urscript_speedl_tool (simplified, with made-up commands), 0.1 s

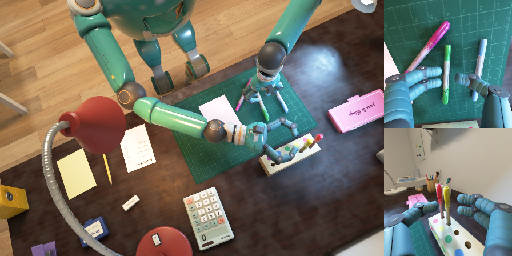R 214 747 227, 98 -1 -19, -19 1 -98, 32, tips 0 -26 129, 12 24 131, -12 24 130. L 143 848 427, 1 100 0, 97 -1 23, 22, tips 0 20 129, 12 -19 130, -12 -19 130. Base. Camera 1619, -11 93 35, 99 11 0

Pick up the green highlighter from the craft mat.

right: speedl(in_tool([0.000, 0.000, 0.000, 0.00, 0.00, 0.00]), a=5)
right: rq_move(188)
right: set_thumb([0.000, 0.000, 0.000])
right: set_index([0.000, 0.000, 0.000])
right: set_middle([0.000, 0.000, 0.000])
left: speedl(in_tool([0.001, -0.001, 0.049, 0.00, 0.00, 0.00]), a=5)
left: rq_move(210)
left: set_thumb([0.000, 0.000, 0.000])
left: set_index([0.000, 0.000, 0.000])
left: set_middle([0.000, 0.000, 0.000])
set_base([0.000, 0.000, 0.00])
